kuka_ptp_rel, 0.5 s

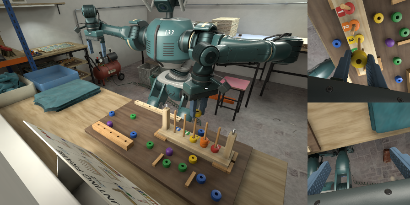R joints 122 82 -91 131 -66 110 -127, 286 -321 281, 0 0 -100, 0 -100 0, 110. L joints 113 78 -107 119 -83 93 -80, 369 349 182, 0 0 -100, 86 -51 0, 28. Torso joints 332. Base. Camera 848 534 530, -66 -53 -52, -61 79 -3

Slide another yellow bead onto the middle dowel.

R: PTP_REL {A1 -0.04, A2 0.02, A3 -0.03, A4 -0.04, A5 -0.06, A6 -0.02, A7 -0.08}
L: PTP_REL {A1 -1.09, A2 -0.49, A3 -0.43, A4 0.11, A5 -0.90, A6 -1.03, A7 1.19}
L: GRIP(24.0)
